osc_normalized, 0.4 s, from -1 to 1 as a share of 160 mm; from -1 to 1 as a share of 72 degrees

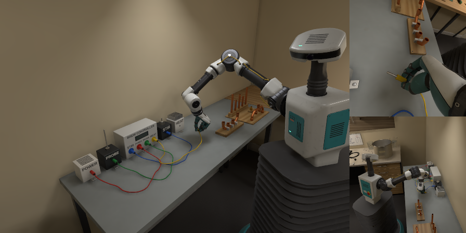R 377 -443 65, 23 -18 -96, -97 -14 -21, 7, tips 15 31 125, 25 55 126, 7 53 126, -10 41 57, -21 41 51. Base. Camera 715 671 661, -16 -90 -40, -98 19 -4

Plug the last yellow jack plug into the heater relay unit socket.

[0.111, -0.236, -0.068, -0.139, 0.039, 0.336, 1.00, 0.000, 0.000, 0.000, 0.000, 0.000, 0.000, 0.000, 0.000, 0.000, 0.003, 0.010, -0.005, 0.000, 0.000, 0.000, 0.000, 0.000, 0.000]
